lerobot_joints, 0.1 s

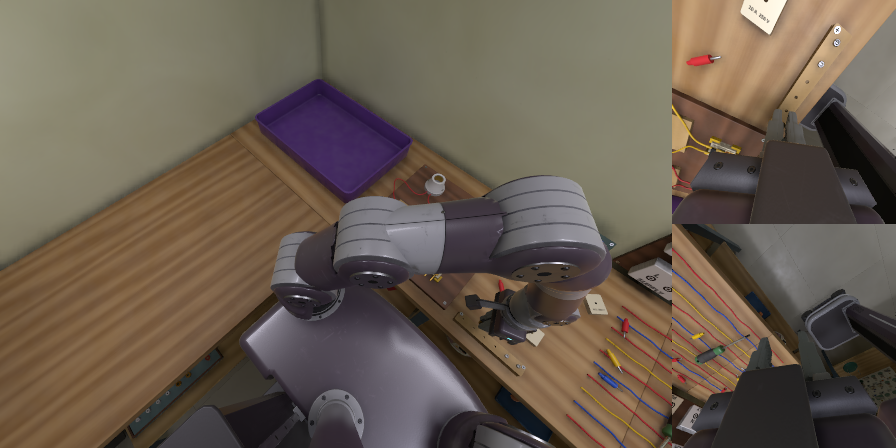R joints 69 19 11 110 0 40 47, 186 -531 171, 0 0 -100, -90 43 0, 40. L joints -51 37 17 97 0 28 -18, 316 -131 56, 0 -1 -100, -93 -36 0, 8. Torso joints 700. Base. Camera -14 42 744, 34 35 -88, 71 -70 0
{"right_j1.pos": 69.4, "right_j2.pos": 18.8, "right_j3.pos": 10.7, "right_j4.pos": 110.1, "right_j5.pos": -0.5, "right_j6.pos": 40.2, "right_j7.pos": 46.5, "right_grip.pos": 42, "left_j1.pos": -51.1, "left_j2.pos": 36.8, "left_j3.pos": 17.5, "left_j4.pos": 96.7, "left_j5.pos": 0.3, "left_j6.pos": 28.5, "left_j7.pos": -18.1, "left_grip.pos": 9, "t1.pos": 699.8, "forward.pos": 0.0, "left.pos": 0.0, "turn_left.pos": 0.0}

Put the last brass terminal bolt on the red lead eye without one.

{"right_j1.pos": 69.5, "right_j2.pos": 18.8, "right_j3.pos": 10.7, "right_j4.pos": 110.1, "right_j5.pos": -0.5, "right_j6.pos": 40.1, "right_j7.pos": 46.5, "right_grip.pos": 42, "left_j1.pos": -45.1, "left_j2.pos": 31.0, "left_j3.pos": 20.3, "left_j4.pos": 104.1, "left_j5.pos": -0.2, "left_j6.pos": 24.6, "left_j7.pos": -30.0, "left_grip.pos": 7, "t1.pos": 699.8, "forward.pos": 0.0, "left.pos": 0.1, "turn_left.pos": 0.0}
